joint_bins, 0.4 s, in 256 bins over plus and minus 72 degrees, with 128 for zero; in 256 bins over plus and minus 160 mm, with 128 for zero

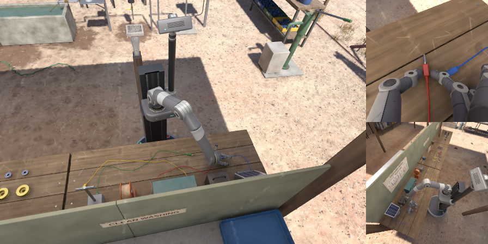R joints -14 58 12 84 6 70 -63, 515 343 23, -45 39 -81, 65 76 0, 18, tips 0 -23 176, 30 124 157, 0 18 178, -30 121 160. Torso joints 844. Camera 1230 -258 1554, -57 24 -79, 32 94 6

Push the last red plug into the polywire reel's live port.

128 128 128 128 128 128 128 0 128 127 128 128 128 128 128 127 128 128 128 128 128
